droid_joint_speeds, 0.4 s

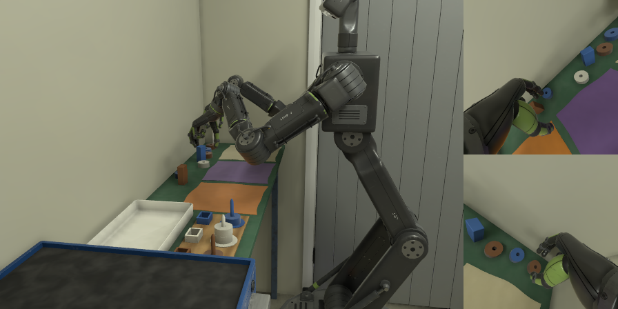R joints 36 30 0 87 30 -86 -2, 578 -383 123, 0 0 -100, 100 0 0, 42, tips 15 18 125, 24 76 125, 7 75 125, -10 40 66, -21 39 59. L joints 53 14 -53 101 26 -94 47, 518 7 138, -1 0 -100, -98 20 1, 64, tips 15 -7 125, 24 -87 126, 6 -86 125, -10 -41 66, -22 -40 60. Torso joints 476. Base. Camera 135 1478 532, 18 -94 -28, -98 -18 -2

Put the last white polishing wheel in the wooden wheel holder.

[0.00, 0.00, 0.00, 0.00, 0.00, 0.00, 0.00, 0.56, 0.000, 0.000, 0.000, 0.000, 0.000, 0.000, 0.000, 0.000, 0.000, 0.000, 0.000, 0.000, 0.000, 0.000, 0.000, 0.23, -0.55, -0.20, -0.79, -0.06, 0.34, -0.05, 0.33, 0.000, 0.000, 0.000, 0.000, 0.000, 0.000, 0.000, 0.000, 0.000, 0.000, 0.000, 0.000, 0.000, 0.000, 0.000, 0.002, 0.000, 0.000, 0.000]
